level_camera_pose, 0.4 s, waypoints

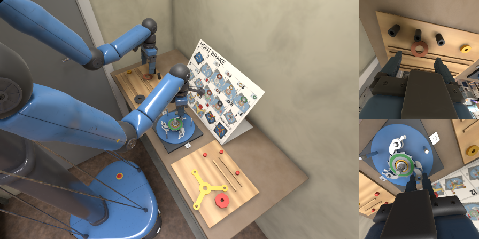R -4 709 576, 0 100 0, -11 0 99, 20. L -189 705 898, -17 98 -10, 52 0 -86, 87. Base. Camera 790, -1 80 60, 100 1 0
R499677394500600500489500599020 L453676474483598490552500414087 B500500500

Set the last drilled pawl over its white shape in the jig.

R499680394499600500490500600011
